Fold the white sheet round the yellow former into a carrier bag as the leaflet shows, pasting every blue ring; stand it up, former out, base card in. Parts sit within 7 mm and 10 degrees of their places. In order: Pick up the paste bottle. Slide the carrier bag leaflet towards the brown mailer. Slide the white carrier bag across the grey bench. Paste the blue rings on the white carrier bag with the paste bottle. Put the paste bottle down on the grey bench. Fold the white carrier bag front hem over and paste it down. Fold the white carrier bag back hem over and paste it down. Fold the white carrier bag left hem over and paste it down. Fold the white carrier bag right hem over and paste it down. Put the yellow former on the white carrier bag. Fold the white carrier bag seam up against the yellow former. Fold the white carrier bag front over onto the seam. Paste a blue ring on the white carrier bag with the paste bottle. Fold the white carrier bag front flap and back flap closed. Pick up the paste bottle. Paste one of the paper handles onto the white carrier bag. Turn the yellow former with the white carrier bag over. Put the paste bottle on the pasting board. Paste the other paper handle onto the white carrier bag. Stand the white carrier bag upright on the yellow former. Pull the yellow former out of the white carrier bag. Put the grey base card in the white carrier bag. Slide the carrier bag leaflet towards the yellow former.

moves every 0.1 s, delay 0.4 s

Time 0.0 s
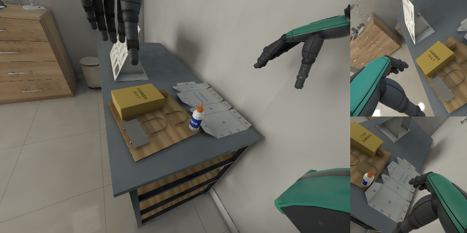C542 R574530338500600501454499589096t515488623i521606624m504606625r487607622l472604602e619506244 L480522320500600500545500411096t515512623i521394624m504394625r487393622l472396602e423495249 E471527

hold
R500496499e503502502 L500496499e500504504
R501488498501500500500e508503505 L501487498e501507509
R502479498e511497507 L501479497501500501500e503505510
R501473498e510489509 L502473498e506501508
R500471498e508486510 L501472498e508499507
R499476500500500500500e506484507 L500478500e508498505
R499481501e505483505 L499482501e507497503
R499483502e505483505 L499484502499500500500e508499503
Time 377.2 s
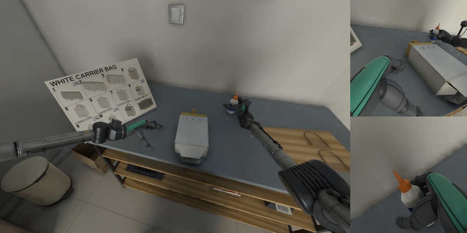C542 R582620412450533580582487556057t515510625i521584626m504580625r488580622l473583611e576581281 L479619346576561480467510406096t515512623i521394624m504394625r488393621l472396602e389554274 E500534

Rt500504500i500495500m500495500r500495500
Rt500504500i500494500m500495500r500495500
Rt500504500i500494500m500495500r500495500
Rt500505500i500493500m500495500r500495500
Rt500505500i500493500m500495500r500495500
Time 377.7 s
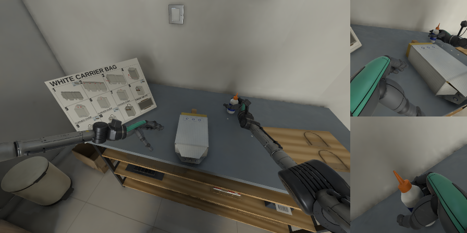C542 R582620412450533580582487556044t515515625i521578626m504572625r488572622l472590609e576581281 L479619346576561480467510406096t515512623i521394624m504394625r488393621l472396602e390554273 E500534

Rt500505500i500493500m500495500r500495500
Rt500505500i500493500m500495500r500495500
Rt500506500i500493500m500495500r500495500
Rt500506500i500493500m500495500r500495500
Rt500506500i500493500m500495500r500494500
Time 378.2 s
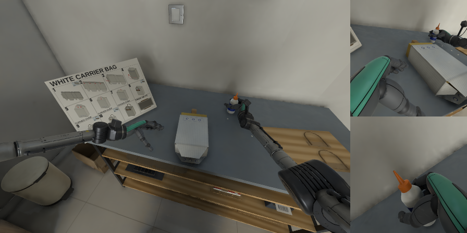C542 R582620412450533580582487556030t515521625i521568626m504564625r488565622l472590609e576581281 L479619346576561480467510406096t515512623i521394624m504394625r488393621l472396602e390554273 E500534

Rt500506500i500496500m500495500r500494500
Rt500500499i500498499m500494500r500494500
R500500500m500494500r500500499
Rt500508498i500494498m500499499r500497499
Rt501516496i499491498m500499498r500497499
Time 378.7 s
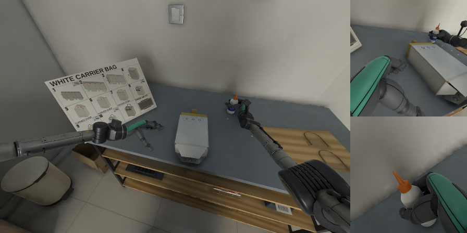C542 R582620412450533580582487556016t515527625i521560627m504557626r488557622l472590609e576581281 L479619346576561480467510406096t515512623i521394624m504394625r488393621l472396602e390554274 E500534

Rt501523494i499488497m500498498r500497499l501499500
Rt501522493i499488496m500497498r501495498
Ri499487495l500499500
Rt502519494l500498501
Ri500489496
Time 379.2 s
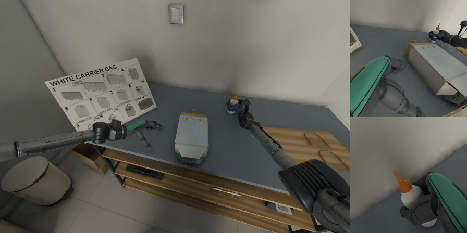C542 R582620412450533580582487556008t515532624i521557626m504551624r487555622l472590609e576581281 L479619346576561480467510406096t515512623i521394624m504394625r488393621l472396602e390554273 E500534

hold
R499499499500500499500l501501500
R496490495501499497500
R495479489503498494500
R498473485504498492500
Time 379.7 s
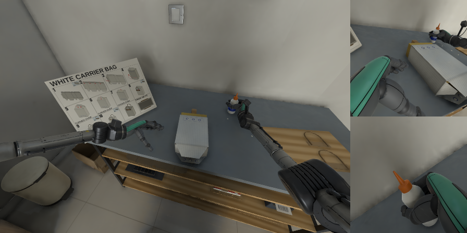C542 R582620412450533580582487556004t515533623i521555625m504549623r488554622l472588610e576581281 L479619346576561480467510406096t515512623i521394624m504394625r488393621l472396602e390554273 E500534

R496476474506496486500
R490479462508494479500
R485483452510493474500
R482483449512492472500t504517495r500495498
R479486448512490472500
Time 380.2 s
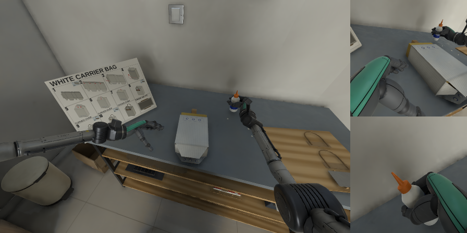C542 R579611406452536580576473558004t514534623i522555625m504549623r488554622l473588610e573594270 L479619346576561480467510406096t515512623i521394624m504394625r488393621l472396602e390554273 E500534

R478486448512490472500
R478487447512490471500
R479487447511489471500
R476488449511489472500
R473491452511489472500
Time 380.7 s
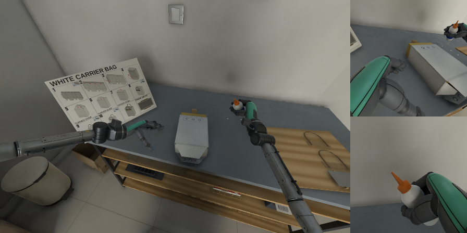C542 R571603379461543581543430557004t515533623i522555625m504549623r488553621l472588610e583602242 L479619346576561480467510406096t515512623i521394624m504394625r488393621l472396602e389554273 E500534

R467497458511490471500
R460503465511490471500
R454509471511489472500
R451513474511489472500
R450515476511490471500
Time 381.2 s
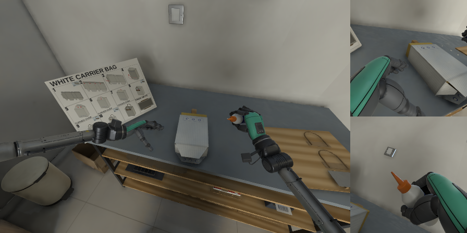C542 R559598354472545585490411544004t515533623i522555625m504549623r488553621l472588610e596597222 L479619346576561480467510406096t515512623i521394624m504394625r488393621l472396602e389554274 E500534

R450515477512491471500
R454512479513491472500
R461509482514491473500
R468507485516491474500
R474504488519491476500
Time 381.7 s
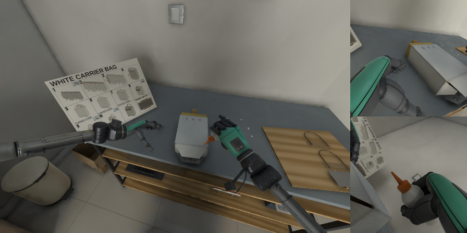C542 R535604341481539590438424520004t516533623i522555625m504549623r488553621l472588610e597596218 L479619346576561480467510406096t515512623i521394624m504394625r488393621l472396602e389554273 E500534

R477503489520491476500
R478503489520492476500
R478502489520492476500
R478501489520492476500
R478502489520492476500
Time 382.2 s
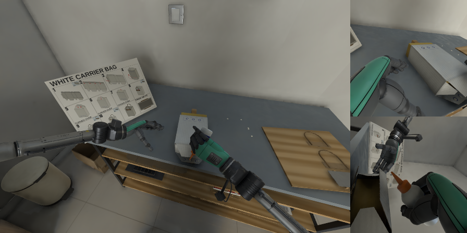C542 R517606333482515597407464488004t516533623i522555625m504549623r488553621l472588610e598595222 L479619346576561480467510406096t515512623i521394624m504394625r488393621l472396602e389554273 E500534

R478502489519492477500
R478502489519492477500t503517495r501495498
R478502488520492476500
R478503488520492476500
R478504488520492476500
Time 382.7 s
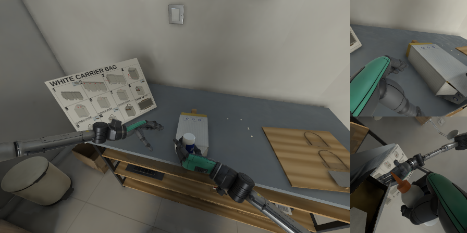C542 R506606328471491595405510471004t516533623i522555625m504549623r488553621l472588610e601593229 L479619346576561480467510406096t515512623i521394624m504394625r488393621l472396602e390554274 E500534

R478504488520492476500
R478504488520493476500
R479505488520493476500e498472550
R480507488519492476500e492476545
R489510496513494483500e493484530
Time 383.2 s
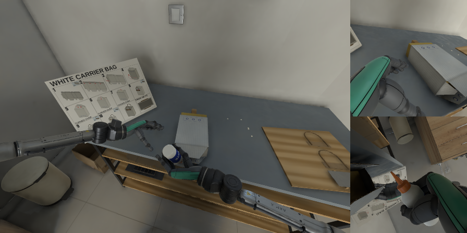C542 R492607321448473581427564475004t516533623i522555625m504549623r488552621l473588610e607584248 L479619346576561480467510406096t515512623i521394624m504394625r488393621l472396602e389554274 E500534

R501514507505497492500e497495510
R506512510e500501499
Re500501498
hold
hold
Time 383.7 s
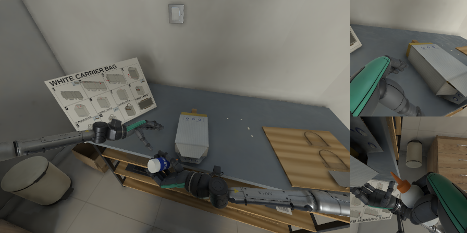C543 R486611319434472570451586488004t516534623i522555625m504549623r488552621l473588610e605574265 L479619346576561480467510406096t515512623i521394624m504394625r488393621l472396602e390554273 E500534

hold
hold
hold
R500498499
hold
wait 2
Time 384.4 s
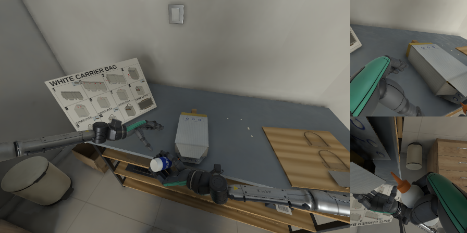C543 R487613320434473570451586487004t516534623i522555625m504549623r488552621l473588610e604575265 L479619346576561480467510406096t515512623i521394624m504394625r488393621l472396602e389554273 E500534

R504503502
R508506504
R510508504
R510508503
R508508503
R506506504
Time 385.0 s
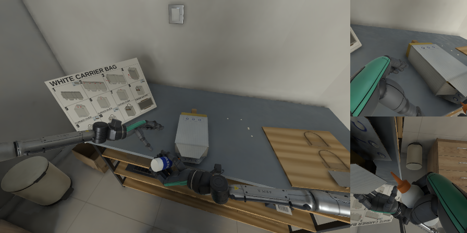C543 R489614321433473569451586487004t516534623i522555625m504549623r488552621l473588610e605575264 L479619346576561480467510406096t515512623i521394624m504394625r488393621l472396602e390554273 E500534

R504505503
R502504502
hold
hold
Rt501516495i498490497r500495497
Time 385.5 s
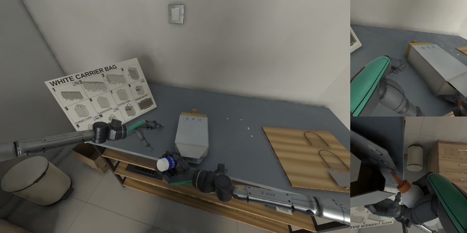C543 R493618322433473569451586487004t516534623i522555625m504549623r488552621l473588610e606578259 L479619346576561480467510406096t515512623i521394624m504394625r488393621l472396602e389554273 E500534

hold
hold
R498496498
R499494496i500489496r501498499
R509495496
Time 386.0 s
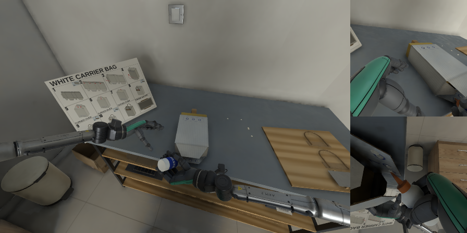C543 R493618323433473570451586487004t515534623i520556625m504549623r488551620l472587610e606578259 L479619346576561480467510406096t515512623i521394624m504394625r488393621l472396602e389554273 E500534

R520498496
R518501498
R510504501
hold
R501502501
